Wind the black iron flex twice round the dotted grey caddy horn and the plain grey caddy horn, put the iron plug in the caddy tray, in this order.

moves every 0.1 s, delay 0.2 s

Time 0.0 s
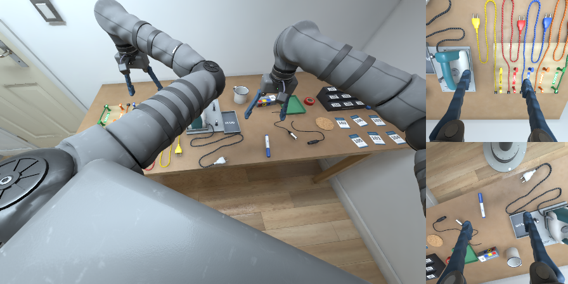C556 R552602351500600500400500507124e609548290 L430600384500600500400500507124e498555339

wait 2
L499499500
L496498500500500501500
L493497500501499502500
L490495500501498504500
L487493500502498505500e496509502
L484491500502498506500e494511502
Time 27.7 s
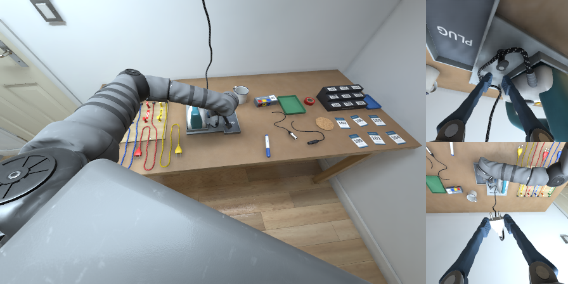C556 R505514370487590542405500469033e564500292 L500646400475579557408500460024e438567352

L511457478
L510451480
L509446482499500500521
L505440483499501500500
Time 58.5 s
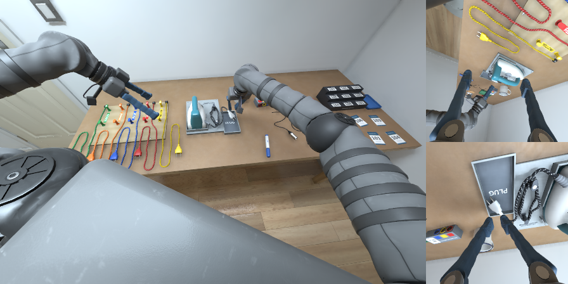C556 R530631399494592538401499489040e575564303 L441597361550585518458506590120e358542283

R530457456499500500540
R536462452499500500540
R539465450
R541467449
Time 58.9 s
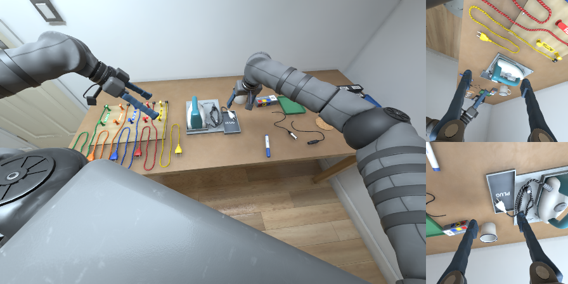C556 R538617387495592538401499489115e594557298 L441597362550585518458506590120e358542283

R540469451
R530477463
hold
hold
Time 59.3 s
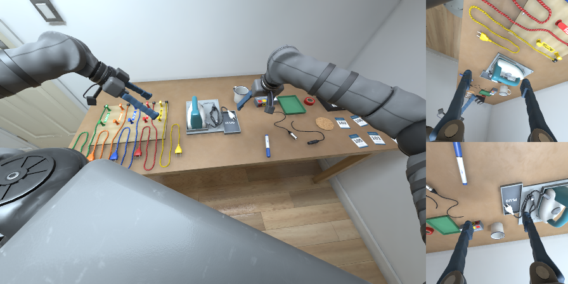C556 R550607372495592538401499489120e612551288 L441597361550585518458506590120e358542283

hold
hold
hold
hold
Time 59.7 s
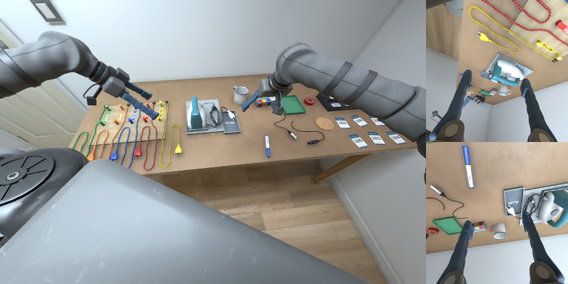C556 R551606370495593537401499489120e614550287 L441597361550585518458506590120e358542283

hold
hold
hold
hold
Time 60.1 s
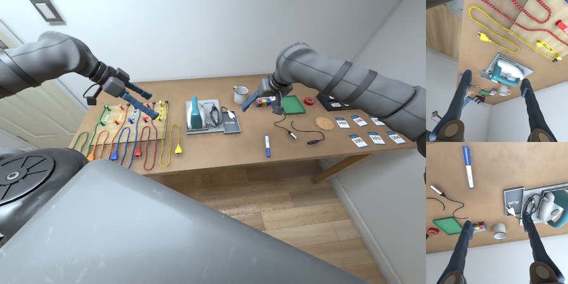C556 R551606370495593537401499489120e614550287 L441597362550585518458506590120e358542283

hold
hold
